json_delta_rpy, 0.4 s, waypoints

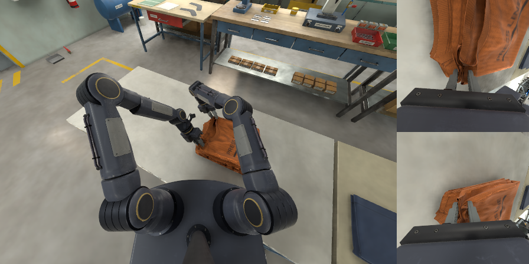R 588 -103 887, -24 -51 -83, -35 -75 56, 22. L 391 -11 888, -24 -51 -83, -35 -75 56, 22. Base. Head 0 58. Camera 43 0 1579, 53 0 -85, 0 -100 0

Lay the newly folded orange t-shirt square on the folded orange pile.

{"right": {"position": {"x": 22.9, "y": 51.5, "z": 15.7}, "rotation": {"roll": 8.8, "pitch": -4.0, "yaw": -0.4}, "grip": 0.21}, "left": {"position": {"x": 23.4, "y": 49.9, "z": 14.9}, "rotation": {"roll": 8.7, "pitch": -4.0, "yaw": 0.0}}, "base": {"forward": 0.0, "left": -0.1, "turn_left": 0.0}, "head": {"pan": -0.1, "tilt": 0.0}}
